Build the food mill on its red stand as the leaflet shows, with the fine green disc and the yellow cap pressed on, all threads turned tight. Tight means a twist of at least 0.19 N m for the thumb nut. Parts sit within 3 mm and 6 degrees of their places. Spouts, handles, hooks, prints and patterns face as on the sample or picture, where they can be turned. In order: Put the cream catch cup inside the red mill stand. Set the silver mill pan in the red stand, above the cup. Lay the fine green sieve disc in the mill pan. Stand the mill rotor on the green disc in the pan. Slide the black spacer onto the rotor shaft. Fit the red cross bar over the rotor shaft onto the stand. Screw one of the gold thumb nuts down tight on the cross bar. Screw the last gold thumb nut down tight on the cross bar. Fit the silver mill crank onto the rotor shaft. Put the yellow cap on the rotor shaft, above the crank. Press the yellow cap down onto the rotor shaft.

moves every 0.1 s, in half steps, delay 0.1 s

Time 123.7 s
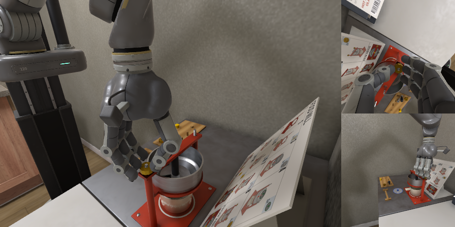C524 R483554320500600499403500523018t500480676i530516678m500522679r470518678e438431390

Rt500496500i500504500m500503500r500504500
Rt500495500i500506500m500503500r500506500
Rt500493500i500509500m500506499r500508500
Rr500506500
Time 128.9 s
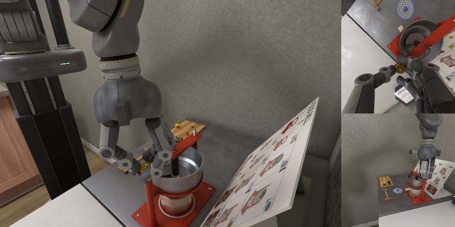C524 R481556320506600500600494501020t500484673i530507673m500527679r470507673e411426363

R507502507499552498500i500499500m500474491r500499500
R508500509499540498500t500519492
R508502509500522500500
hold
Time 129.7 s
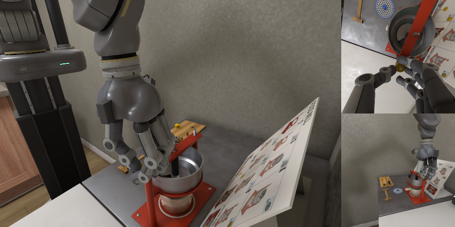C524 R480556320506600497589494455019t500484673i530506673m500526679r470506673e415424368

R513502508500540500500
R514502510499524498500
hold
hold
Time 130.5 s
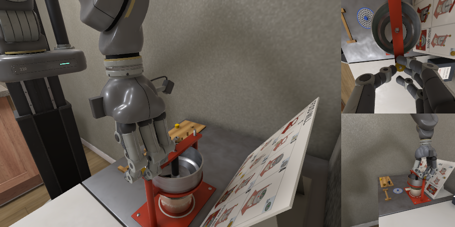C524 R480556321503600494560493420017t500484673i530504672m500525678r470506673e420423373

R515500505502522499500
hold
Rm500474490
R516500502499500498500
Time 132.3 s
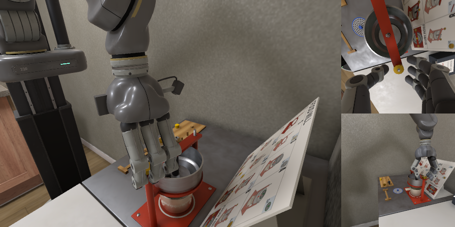C524 R482556322503600494552493415048t500463675i530532678m500535678r470533678e422424374

hold
Ri500501500
R498486501
R498462501500498500500
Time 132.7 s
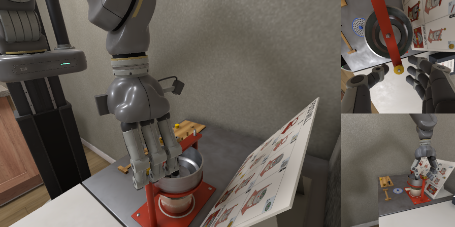C524 R482556322503600494552493415048t500464676i530534678m500535678r470534678e421423375

R499456517500486500500
R500472543500466500500
R500490562501450502500
R501500571501442502500
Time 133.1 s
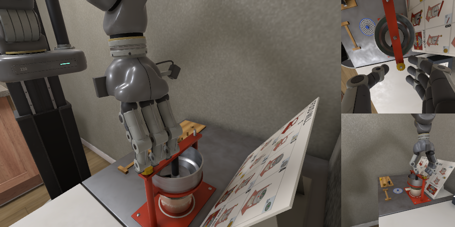C524 R482549328505600495566493425048t500464676i530534678m500535678r470534678e417417378

R501508574501440502500
R499512575501438502500
R500514577501438502500
R502516575501440502500
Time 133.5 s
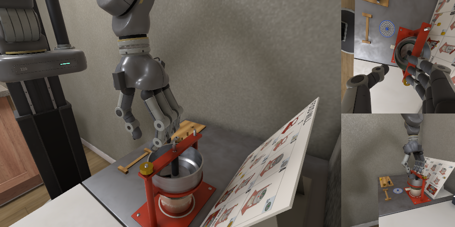C524 R482551345505600497593494464048t500464676i530534678m500535678r470534678e415414380

R502518575501440502500
R500520577503440501500
R499522575503438501500
R501524574501438502500
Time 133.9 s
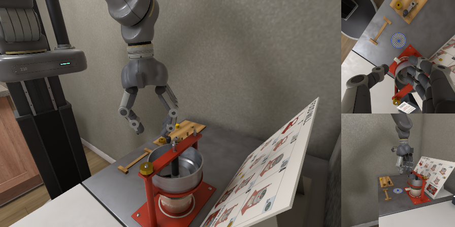C524 R482555361505600500599495510048t500464676i530534678m500535678r470534678e415413381

R502524575501440502500
R500526577500440500500
R502528575500440500500
R499532575501440502500
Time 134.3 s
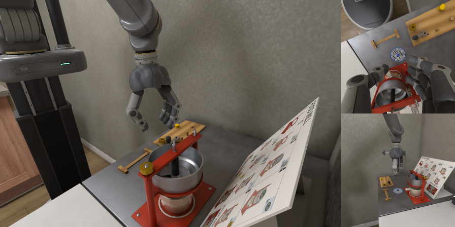C524 R482561378504600502584496554048t500464676i530534678m500535678r470534678e418415383

R501536574500440500500
R502540575500440500500
R501546574500440500500
R500552572500442500500
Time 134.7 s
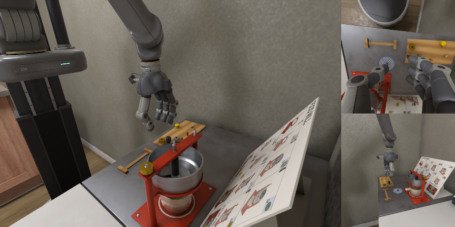C524 R483569395502600503550496586048t500464676i530534678m500535678r470534678e426420385

R500558565500450500500
R501562552500460500500
R500556536500470500500e539542508
R500544522500482500500e528532506
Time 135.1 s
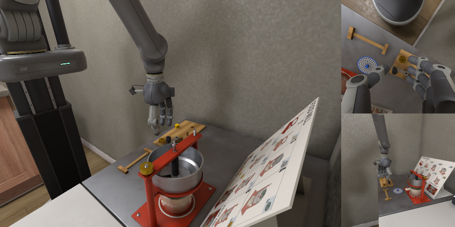C524 R483582408500600504517496599048t500464676i530534678m500535678r470534678e435430388

R499528510499492498500e515520505
Re507508503
hold
hold
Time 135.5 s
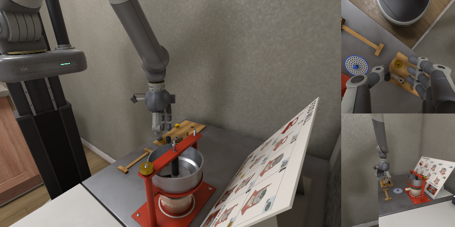C524 R483587410500600503510497599048t500464676i530534678m500535678r470534678e438432388

hold
hold
R502522499t500501500m500499500r500499500
R504542499t500509498i500496499m500495499r500496499
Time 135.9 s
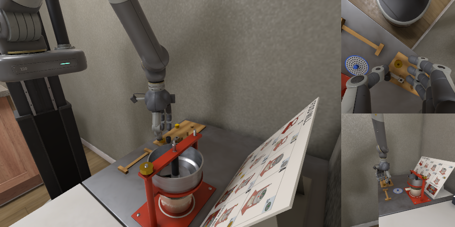C524 R483589410500600503511497599047t500464676i530534678m500535678r470534678e439434388

R506544501503502501500t500504500i500497500m500496500r500496500
R503532501t500508498i500496499m500496499r500496499
R499518498500500500500t500517495i500491498m500491498r500491498
R500504500t500502500i500499500m500498500r500499500
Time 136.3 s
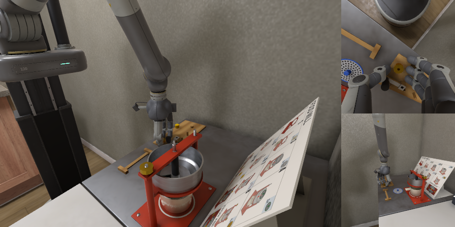C524 R483596410500600504511496599033t500473674i530529677m500529677r470528677e442440388

Rt500495502i500501501m500501501
hold
Rr500502501
hold
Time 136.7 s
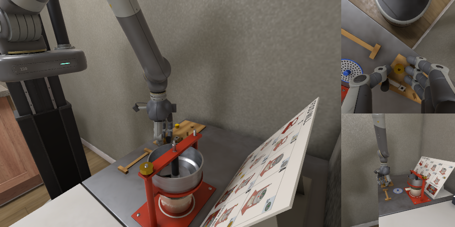C524 R483596410500600504511496599037t500469676i530530678m500530678r470529678e442439388

Rt500505500i500496500m500496500r500497500
Ri500490500m500495500r500495500
Ri500496500m500495500r500495500
Rt500505500i500495500m500495500r500495500
Rt500505500i500497500m500495500r500495500
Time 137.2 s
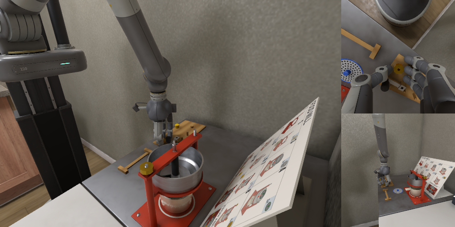C524 R483596410500600504511496599027t500474676i530524678m500525678r470524678e442439388

Rt500502500i500499500m500499500r500499500
Rt500505498i500497499m500497499r500498499
Rt500509497i500496499m500496498r500497499
Rm500495498
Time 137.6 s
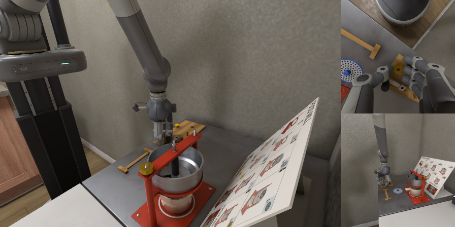C524 R483596410500600504511496599023t500477675i530520677m500524678r470521677e442439388

Rt500508497i500496499m500493498r500496499
Rt500504499i500499500m500493498r500499500
Rt500501500i500501501m500494499r500501501
R500496500r500501501
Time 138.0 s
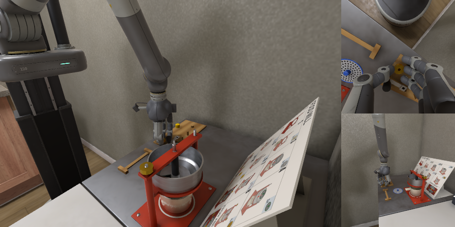C524 R484596410500600504511496599022t500478675i530518677m500525678r470519677e442439388

R501482497i500501500r500501500
R501462494500498500500t500503500i500499500
R504436488500496500500
R508418480500492500500t500503499
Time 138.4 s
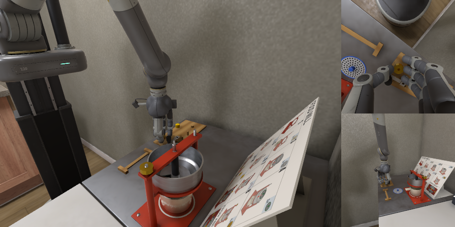C524 R484588409500600504510496599023t500477676i530518678m500524679r470520677e438434386

R517408465500486500500
R525406450500480500500i500501500m500495499
R531412439501474502500
R535422429501470502500
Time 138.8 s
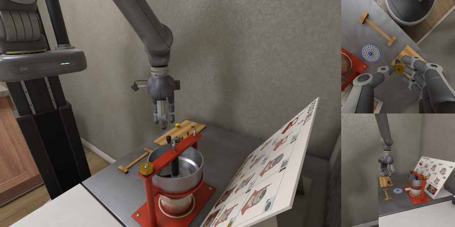C524 R489568399500600504495496600023t500477676i530518678m500524679r470520677e426425379

R539430421501468502500m500494498r500499500
R542436415501466502500t500504499i500499500m500493498
R544444411500464500500
R545452408500464500500t500505498r500499500
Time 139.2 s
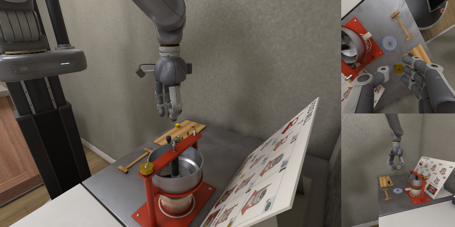C524 R498553381498600504470496595022t500477676i530518678m500524679r470519677e420425372

R543460409500464500500
R542468415500464500500t500504499m500495498
R539478424500468500500t500503499
R533490438500474500500
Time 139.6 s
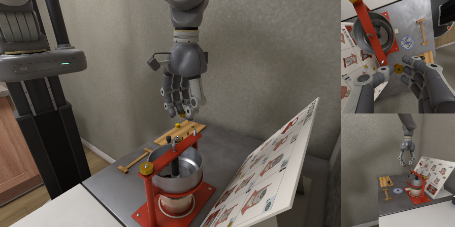C524 R507546362497600504446495584023t500478676i530518678m500524679r470519677e422432367

R524502453497482499500m500494498
R515508468497488499500
R506506484499494498500t500504499m500493498
Rt500502499m500494499r500501500
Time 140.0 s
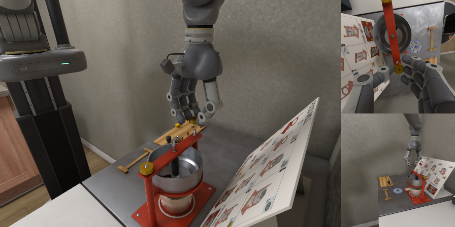C524 R511547354497600503437495578022t500478676i530518678m500524678r470519677e424437365

Ri500501500
hold
hold
R500500500
Rt500504499
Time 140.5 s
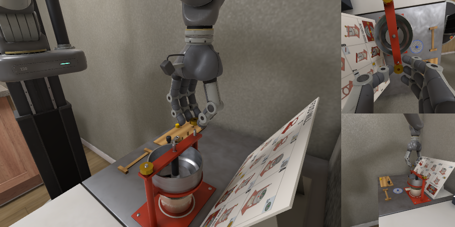C524 R511547354497600503438496578023t500477676i530518678m500523679r470519677e424437365

Ri500499500
R500502500
R501514502501498502500
R501526502
R501526502
R498522501t500503499
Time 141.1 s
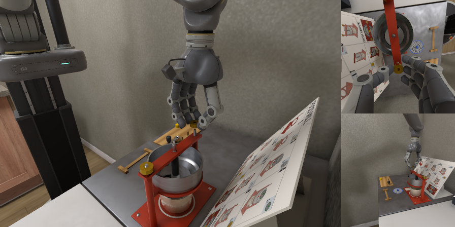C524 R511551354496600504437495577023t500477676i530518678m500523679r470519677e426439364

R498518501i500501500
R500516500
R500510500
hold
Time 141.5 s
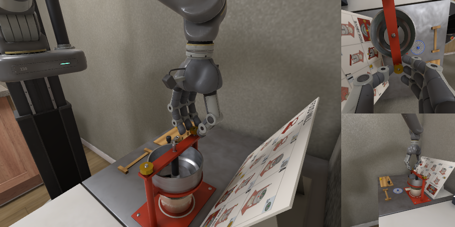C524 R511555355496600504437495577023t500477676i530518678m500523679r470519677e426441364

hold
R500500500495532496500t500504499i500499500m500494498r500499500
R498500501491566494500t500506499i500498500m500493498r500498500
R498498501492586496500t500507498i500497499m500492497e506470532
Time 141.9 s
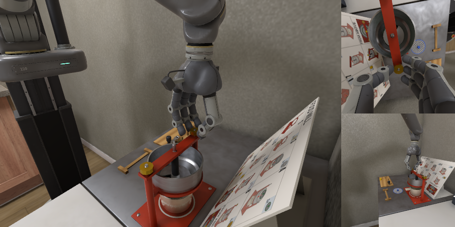C524 R511555355498600502451498587023t500477676i530518678m500523679r470519677e426438366

R500500500497598499500t500509497i500497499m500491497r500497499
R500500500500602500500
R499500498500604500500t500510497
R497500499500604500500
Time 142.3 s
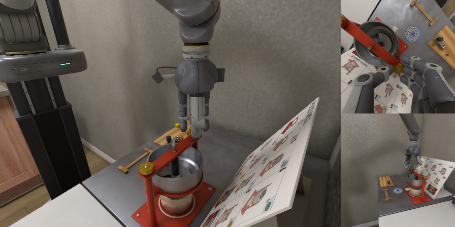C524 R511555355500600500522500597022t500478676i530515677m500523678r470516677e428435372

R498500501500604500500t500509497
R499500503500604500500t500507498m500492498
R501500502500602500500t500506498r500501500
R501500502498604501500t500505498i500501500
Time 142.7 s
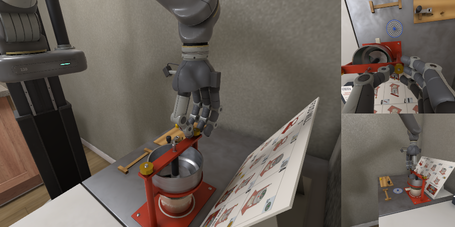C524 R510555355500600500585500552022t500478676i530515677m500524678r470516676e431432377

R501500502498606501500m500493498
R501500502499608498500m500492498r500501501
R500500500499608498500
R500500500500608500500t500509497i500499500m500491498r500499500
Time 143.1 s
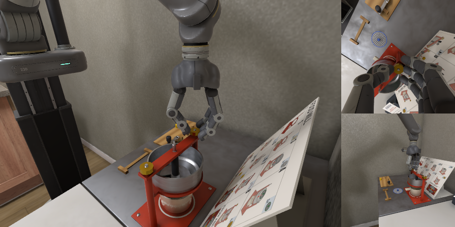C524 R510555355500600500596500473022t500477676i530516677m500523678r470517677e434430384

R500500500500610500500
R501500502500610500500
R500500500500610500500t500508498
R502500499500612500500t500507498m500492498
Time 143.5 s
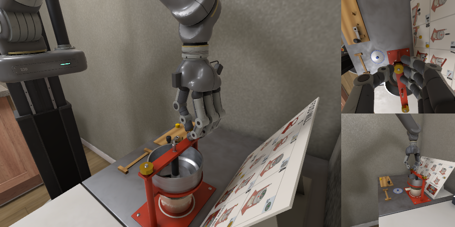C524 R511555355500600500545500411022t500478676i530515677m500523679r470517677e437430391

R502500499500614500500t500506498i500501500m500493498r500501500
R502500499500614500500t500505498
R502500499500614500500t500504499i500502501m500494498r500502501
R502502499500614500500
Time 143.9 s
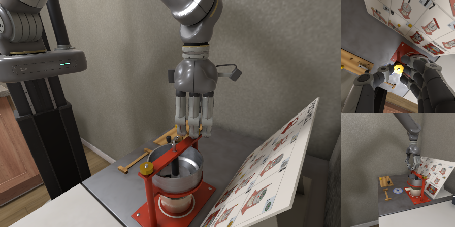C524 R511555355500600500461500408022t500477676i530516677m500523679r470517677e441431399

R500500500498614501500m500493498
R500500500498614501500m500494498
R502502499500614500500
R501500497500612500500t500504499
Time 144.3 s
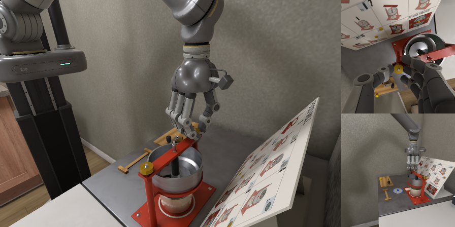C524 R511555355500600500404500471022t500477676i530517678m500523679r470518678e445434407

R499500498500600500500t500503499
R500502500498580501500i500501500m500494499r500501500
R500500500498546501500t500502499
R500500500500516500500m500495499
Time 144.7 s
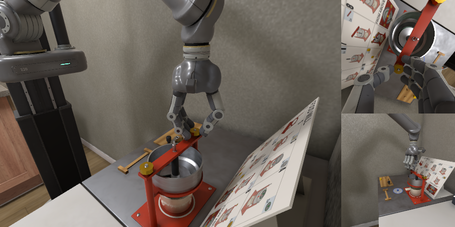C524 R511555355499600500408500539023t500477676i530517678m500524679r470519678e448437412

hold
Rt500503499m500494498
Rt500502499m500495498
Rt500501500m500498500
Rt500499500m500501500
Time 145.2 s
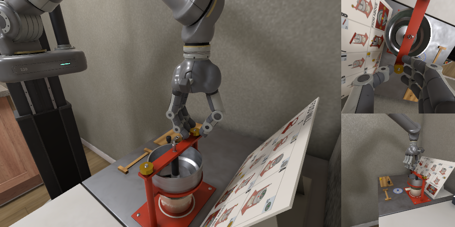C524 R511555355500600500409500541025t500476676i530518678m500525679r470519678e448437412

Rt500498500i500502500m500502500r500502500
Rt500496500i500504500m500503500r500504500
Rt500495500i500505500m500504500r500505500
Rt500495500i500508500m500505500r500506500
Rm500501499
hold
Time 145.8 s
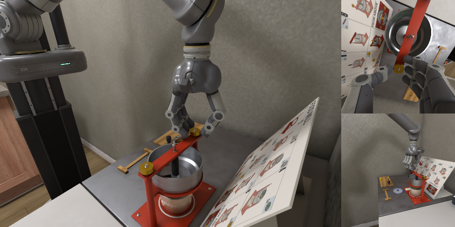C524 R511555355500600500409500541034t500472676i530524678m500529679r470525678e448437412

Rr500502500
R499500498500498500500m500499500
R497500499500472500500
R497498502500442500500
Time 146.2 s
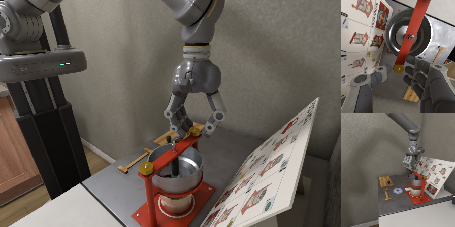C524 R511555355499600500407500538034t500471676i530527678m500528678r470527678e448436412

R497498499500416500500
R499498498500398500500
R500498500500390500500
R500498500502388499500
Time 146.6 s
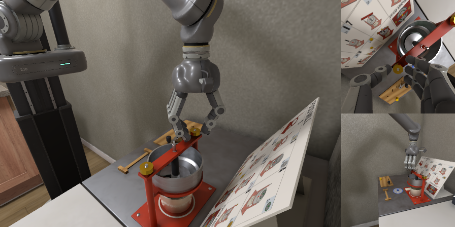C524 R511555355499600500404499471034t500470676i530527678m500528678r470527678e444433405

R500498500502388499500
R500500500500388500500
R500500500500388500500
R500500500500390500500
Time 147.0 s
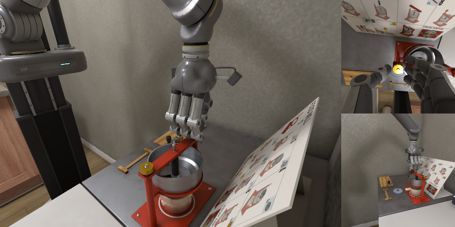C524 R511555355500600499459499409034t500470676i530527678m500528678r470527678e440431397

R499500498500388500500
R498500501501388502500
R498500501501388502500
R500500500502390499500
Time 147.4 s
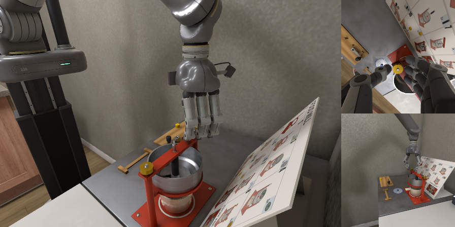C524 R511555355500600499543500410034t500470676i530527678m500528678r470527678e437430390

R500500500502390499500
R499500498500388500500
R500500500501390502500
R500500500501394502500
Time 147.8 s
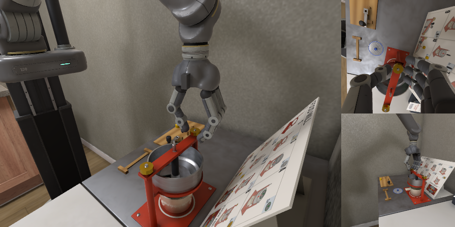C524 R511555355500600500596500473034t500470676i530527678m500528678r470527678e434431383

R500500500500394500500
R500500500500394500500
R500500500500394500500
R500500500500394500500
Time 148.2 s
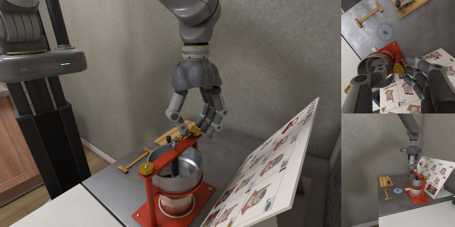C524 R511555355500600500586500551034t500470676i530527678m500528678r470527678e431432377

R498500501500396500500
R498500501500398500500e486512468
R499500498500398500500
R501500497500398500500
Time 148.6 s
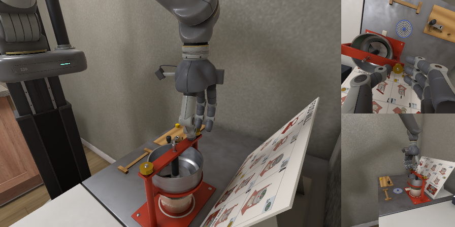C524 R511555355500600500523500597034t500470676i530527678m500528678r470527678e428435371

R500500500501398502500
R501500502501398502500e487518473
R500500500500402500500e476530453
R499502498500412500500
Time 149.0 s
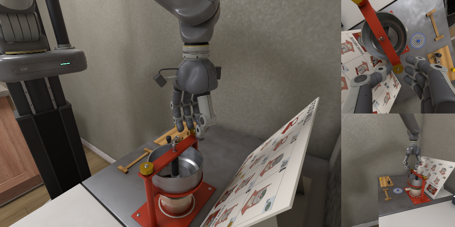C524 R511555355499600500448500585034t500470676i530527678m500528678r470527678e424439364

R501502497500428500500e490520478
R501500502500458500500
R500502500500486500500
R500500500
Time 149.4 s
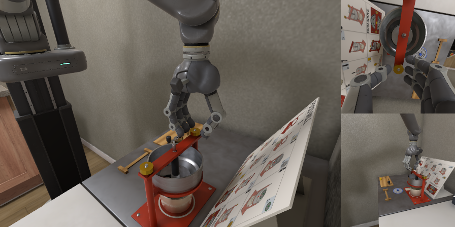C524 R511555355500600500416500555034t500470676i530527678m500528678r470527678e423442361

hold
Rt500506499i500497500m500496500r500497500
Ri500496500m500495500r500496500
Rt500506500m500495500
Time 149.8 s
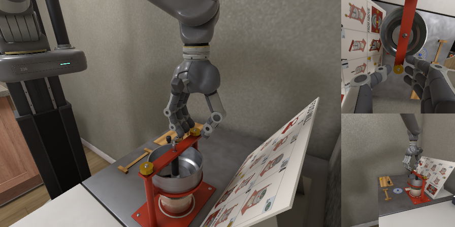C524 R511555355500600500416500555030t500472676i530526678m500526678r470526678e423442361

Rt500505500i500496500m500495500r500496500
R502500499500506500500t500499500i500496500m500500499r500496500
R502500499500532500500t500501499i500500501m500499499r500500501
R500500500500562500500t500507497i500499499m500495498r500499499
